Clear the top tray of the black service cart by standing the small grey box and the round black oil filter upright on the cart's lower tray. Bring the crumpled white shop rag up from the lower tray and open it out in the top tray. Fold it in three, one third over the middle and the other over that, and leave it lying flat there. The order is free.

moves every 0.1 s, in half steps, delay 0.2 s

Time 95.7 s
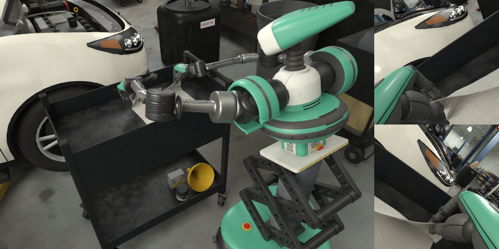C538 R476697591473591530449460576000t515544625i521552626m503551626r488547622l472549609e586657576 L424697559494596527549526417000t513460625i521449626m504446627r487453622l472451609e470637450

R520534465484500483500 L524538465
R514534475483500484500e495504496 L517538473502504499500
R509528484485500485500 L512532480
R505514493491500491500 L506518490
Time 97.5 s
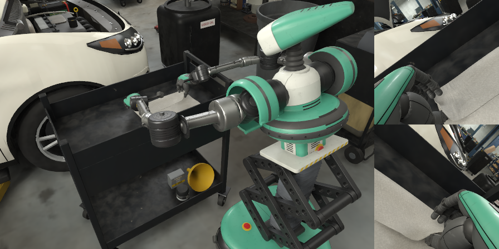C538 R483707580487598517445478580028t515527625i521569626m504570627r486570623l470573611e586660575 L431708548495594533544532416029t515474625i521432627m504429627r486427624l471425610e474647435

Li500498500m500499500
Rt500501500i500499500r500502500
hold
hold
hold
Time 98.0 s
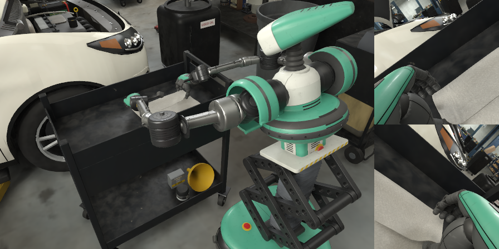C538 R483707580487598517445478580051t515514624i521580626m504580625r488580622l472582609e586660575 L431708548495594533544532416050t515486624i521421626m504421625r487420622l472418609e474647435

R500498500 L502498499
R500496500 L502496499
R501484497 L501484497
R504470495 L501468493t500499500
R506456494 L503452489
R506450494 L504442486
R508452485498498496500 L515450481494504501500
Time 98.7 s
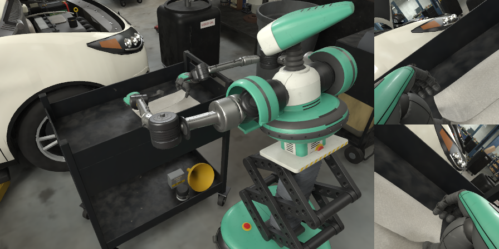C538 R483704580487598517445478580050t515514624i521579625m504580625r488580622l472582609e586659576 L431705547495594533544532416050t515486624i521421626m504421625r487420622l472418609e474648434

R513458473495494496500 L528464472487508500500
R522478452492488493500e506486508 L546486462478510498500
R531502434487484489500e509496509 L557502454474512498500
R535518425485482485500e508506507 L563514448471514497500
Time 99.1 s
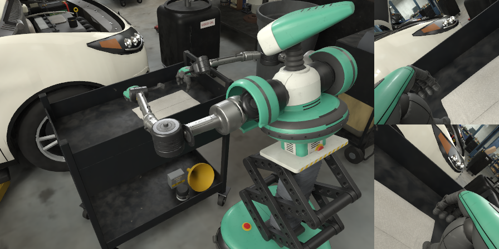C538 R485695578488598517444479580050t515514624i521579625m504580625r488580622l472582609e587655577 L433696544495595530542530414050t515486624i521421626m504421625r487420622l472418609e477652429

R537522424485482485500e507514505 L563516448471516497500
R532518436487484489500e506512503 L554512456474514498500
R526514450491486491500 L542510464478512498500
R515508472 L525506478
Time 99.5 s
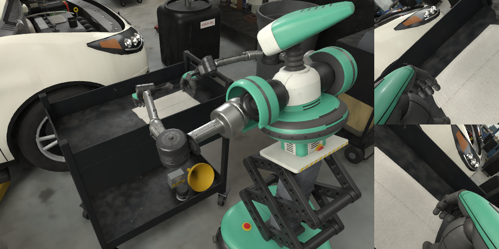C538 R492697562495600506433492574050t515514624i521579625m504580625r488580622l472582609e589656578 L446697532498599511534511407050t515486624i521421626m504421625r487420622l472418609e481659424

L510504490495502498500
L502500499
hold
R500498500
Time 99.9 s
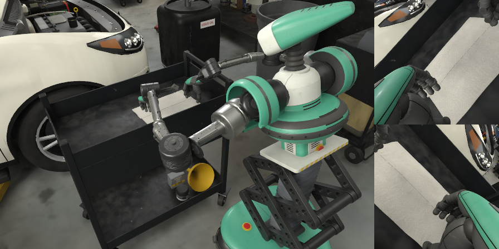C538 R496699555498600502428497569050t515514624i521579625m504580625r488580622l472582609e589657579 L451699527499600502529502404050t515486624i521421626m504421625r487420622l472418609e482660422

hold
R500500500 L500500500
R500516500497498499500 L503516501
R498534501 L505534504
R499542503 L506544503
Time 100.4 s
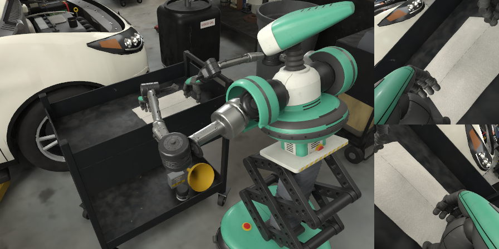C538 R496698555498600502428498570050t515514624i521579625m504580625r488580622l472582609e589657578 L451699527500600501529501404050t515486624i521421626m504421625r487420622l472418609e482660422

R499536503 L504540503e499492498
R500530500 L503532501
R500524500 L501526502
R500522500 L501522502
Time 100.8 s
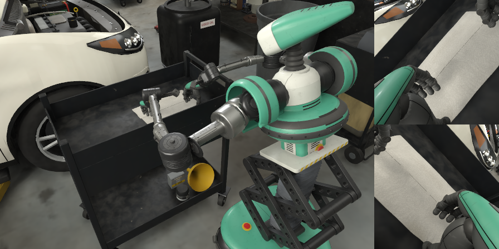C538 R495706556499600501428499569050t515514624i521579625m504580625r488580622l472582609e590661578 L452706528500600501529501404050t515486624i521421626m504421625r487420622l472418609e482660422

R500522500 L502522499
R500516500 L502516499
L501512497
hold
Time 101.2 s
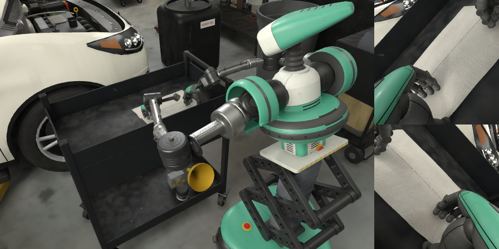C538 R495710556499600501428499569050t515514624i521579625m504580625r488580622l472582609e590663578 L452711528500600501529502404050t515486624i521421626m504421625r487420622l472418609e482659422

Rm500499500 L499512498
Lt501500501i501500500
Rt500504500i500496500m500496500r500496500l500495500 Lt501496501i500505500m500504501r500505500l500504500
Rt500505500i500495500m500495500r500495500l500494500 Lt501495500m500505500
Ri500495500m500495500r500495500l500494500 Li500506500r500505500l500504500
Rt500505500i500495500m500495500r500495500l500494500 Li500506500m500505500r500505500l500504500
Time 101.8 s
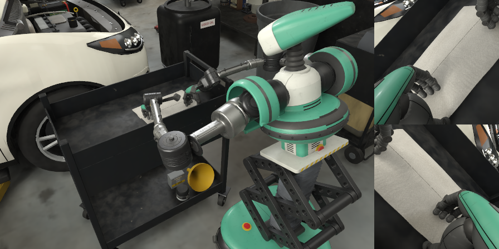C538 R495711556499600501428498569049t515515624i521579625m504579625r488579622l472581609e590664578 L452711528499600501529502404049t514486624i521422626m504421625r487420622l472419609e481659422

Ri500495500m500495500r500495500l500494500 Lt501495500i500506500m500505500r500505500l500504500
Rt500505500i500495500m500495500r500495500l500495500 Li500506500r500505500l500504500
Ri500495500m500495500r500495500l500495500 Lt500495500i500506500m500505500r500505500l500505500
Rt500505500i500495500m500495500r500495500l500495500 Lt500494500i500506500m500505500r500505500l500505500
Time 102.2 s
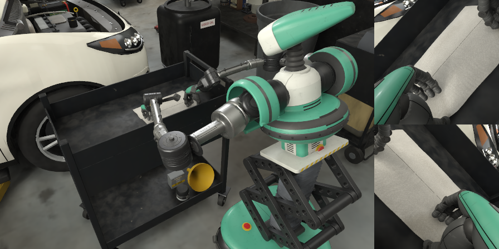C538 R495711555499600501427499569041t515517624i521573625m504573625r488573622l472574609e590664578 L452711528499600501529502404043t515485624i521427626m504427625r487427622l472424609e482659422

Rt500506500i500495500m500495500r500495500l500495500 Li500506500m500505500r500505500l500505500
Rt500506500i500495500m500495500r500495500l500495500 Lt500494500i500506500m500505500r500505500l500506500
Rt500507500i500495500m500495500r500495500l500495500 Lt501493500i500507500m500505500r500505500l501506500
Rt500507500i500495500m500495500r500495500l500495500 Lt501493500i500507500m500505500r500505500l501506500
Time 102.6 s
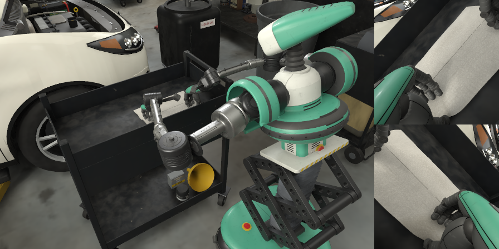C538 R495711555499600500427499569032t515519625i521567625m504567625r488566622l472566609e590664578 L452711528499600502529502404034t514482625i521434626m504433625r487433622l472430609e482659422

Rt500508500i500494500m500495500r500495500l500495500 Lt501492499i500507499m500505500r500505500l500506500
Rt500508500i500494500m500495500r500495500l500495500 Lt500492499i500508499m500505500r500505500l500506500
Rt500508499i500494499m500495500r500495500l500495500 Lt500493500i500508499m500505500r500506500l500506500
Rt500508499i500493499m500495500r500495500l501495500 Lt500494500m500505500r500506500l500506500
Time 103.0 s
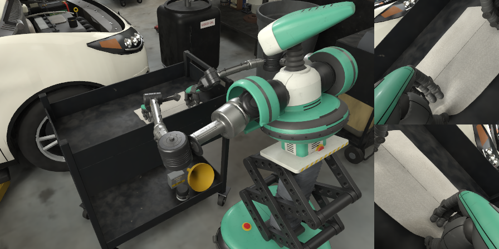C538 R495711555499600500427499569022t515524625i521562626m504561625r488560622l472560609e590664578 L452711528499600502529502404023t515478625i521441626m504439625r487440622l473438610e482659422

Rt500508499i499493499m500495500r500495500l501495500 Lt500495500i500500499m500505500r500506500l500506500
Rm500495500r500495500l500495500 Lt500494500i500498500m500505500r500506500l500506500
Rt500506500i500495500m500495500r500495500l500495500 Lt500494500m500505500r500506500l500506500
Rt500506500i500496500m500495500r500494500l500496500 Lt500493500m500504500
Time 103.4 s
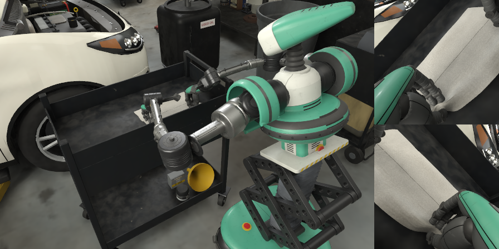C538 R495711555498600500427499569008t515532625i521555625m504555625r488554622l473554609e590664578 L453711528499600502529502404010t515471624i521447625m504446625r487446622l472445610e482659422

Rt500506500i500495500m500495500 Lt500492499m500505500r501503500
Rt500505499m500497500 Lt500491499
Rt501516495i499493497m500496498 Lt500490499
Rt503529488i499486494m501492495 Lt500491499
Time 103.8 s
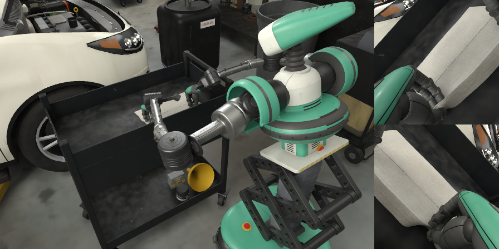C538 R495711555498600501427498569001t515534625i521551626m504551626r487549622l472549609e590663578 L453711528499600501529501404007t515470625i521445626m504450625r487452622l472451610e482659422

Rt505539481i498481491m501489494 Lt500491499
Lt500492498i500503499m500502499
Ri494485493 Lt502479492i499510496m501506497
Ri496483491 Lt504468485i498517493m501509495
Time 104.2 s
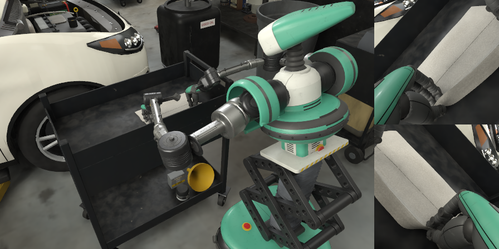C538 R495711555498600501428498569000t515535625i525547625m504550626r487547622l472549609e590663578 L453711528499600501529502404002t515465626i521444626m504452626r488453622l472451610e482659422

Ri497482491 Lt505462481i498519492m501511494
hold
hold
hold
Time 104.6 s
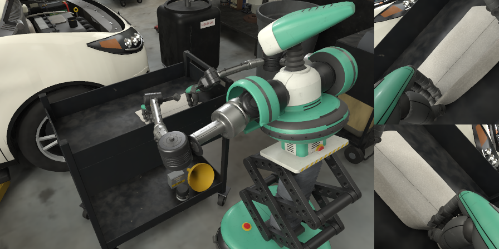C538 R495711555498600501428498569000t514537625i522549625m504550626r487547622l472549609e590663578 L453711528499600502529502404000t515464625i520447625m504452626r488453622l472451610e482659422

Li496516492
hold
hold
hold
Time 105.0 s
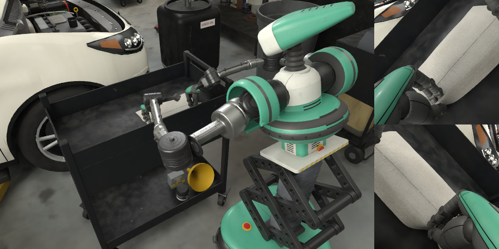C538 R495711555498600501428498569000t514537625i522549625m504550626r487547622l472549609e590663578 L452711528499600502529502404000t517464625i524448625m508451626r488453622l472451610e482659422

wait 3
R498490505496500500500e505490504 L496496502498500496500
R496474509491500500500e506484508 L494478506495500496500
R491458518489500501500 L490458515494502497500
R490452524487500500500 L488450520493502495500
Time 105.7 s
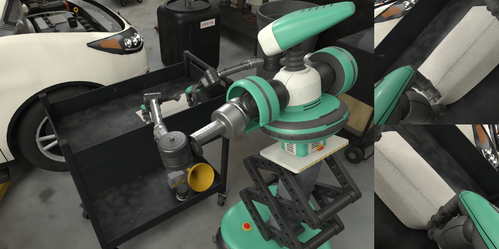C538 R495710556498600500428499569000t514537625i522549625m504550626r487547622l472549609e590663578 L452710528500600501529501404000t516463625i518448625m507451626r488453622l472451610e481659422

R482450534487500500500 L481448533493500495500
R474456541487500498500 L474456541491498496500
R468474551489502497500e487478493 L468472551489498497500
R466490555489502497500e485468492 L466490555489498497500
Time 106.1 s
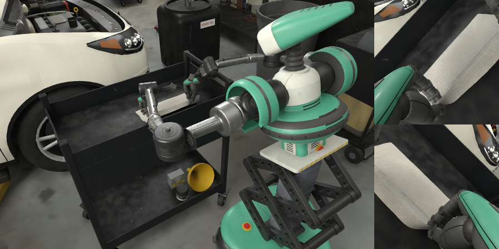C538 R493701560498600491428505569000t514537625i522549625m504551626r487547622l472549609e591660579 L450701532503600497529496404000t516463625i518448625m507451626r488453622l472451610e477652428

R467508558489502497500e484464491 L465510557489496497500
R468520555490502498500e481480485 L466522555490496498500
R472530549493504499500e482500483 L471530547491496500500
R478536539496504500500e482514483 L477534537494496501500
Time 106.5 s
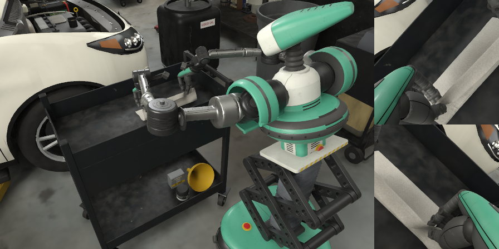C538 R486698570501599483428512569000t514537625i522549625m504551626r487547622l472549609e588654578 L443698543506599489530488405000t516463625i518448625m507451626r488453622l472451610e472639444

R482534530498502501500e487516484 L481534528496496500500
R487528523 L484528522
R493518513499500503500 L492516511498500501500
hold
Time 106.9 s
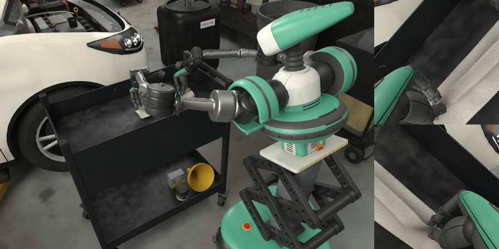C538 R481704579501598479430516570000t514537625i522549625m504551626r487547622l472549609e584655574 L438705551507598484532483407000t516463625i518448625m507451626r488453622l472451610e470635458

L499500498
hold
hold
L500500500
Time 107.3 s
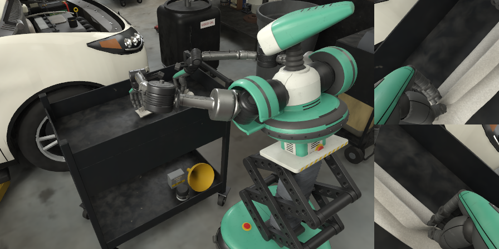C538 R480707580500598478430515569000t514537625i522549625m504551626r487547622l472549609e583656573 L437707552507598483532482407000t516463625i518448625m507451626r488453622l472451610e470635461

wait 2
Rt504527488i497489495m501495496r499506501l498505501 Lt502472487i502510495m497506496r499495501l499495501
Rt502504497i499509501m500510499r499520502l497517502 Lt500497497i503492500m498491500r499484501l498486501
Rt501483500i500522501m500522500r498531502l499525501 Lt498519500i502482501m498477500r499475501l499473500
Rt502475500i500524500m500525499r501521499l501525499 Lt498525500i501479500m500476500r500477500l501475499
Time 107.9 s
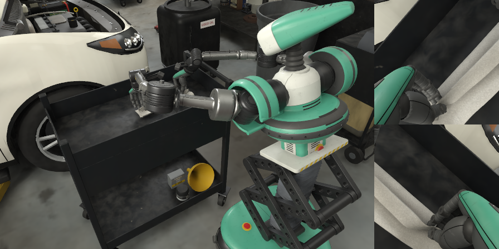C538 R480707580500598479430515570000t514537625i522550625m504551626r487548622l472550609e583656573 L437707552507598483532482407000t516463625i518448625m506451626r488452622l472450610e470635461

Rt500475501 Li501479500m500483499r501486499l501485499
Rt500488500i499512499r501506498l502509499 Lt500511500i501488500m500489499r501491498l502491499
Ri500505499m500503500 Lt500502500r500494499
Rl501502500 Li500499500
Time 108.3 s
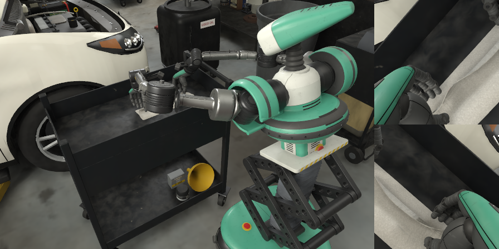C538 R480707580500598479430515570035t515522624i521571626m504573625r487574623l471575610e583656573 L437707552506598483532482407035t515480625i520430625m504429626r487428623l471425610e470635461

Rt500501500r500501500
hold
L500498500
R500498500
hold
L502498499
hold
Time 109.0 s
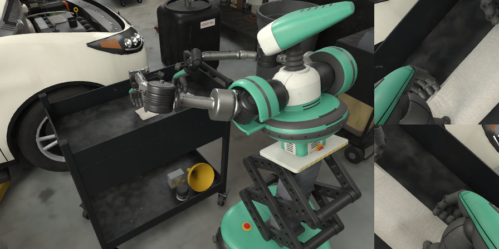C538 R480707580500598479430515569048t515515624i521578625m504579625r487579622l473581610e583656573 L437707552507598483532482407048t515485625i521421625m504422625r487421622l473419609e470635461

hold
R500498500 L500498500
hold
L500496500
R502498499
hold
R500496500 L500498500
R494490510 L494492510
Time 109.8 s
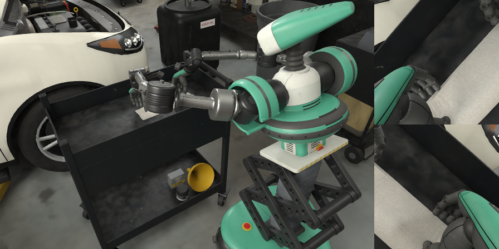C538 R480706580500598479430515569048t515515624i521578625m504579625r487579622l473581610e583656573 L437706552506598483532482407048t515485625i521421625m504422625r487421622l473419609e470634461

R488482520 L488482520
R485470526 L485470526
R485460524e481470481 L485458524
R492444515e487458489 L490444515
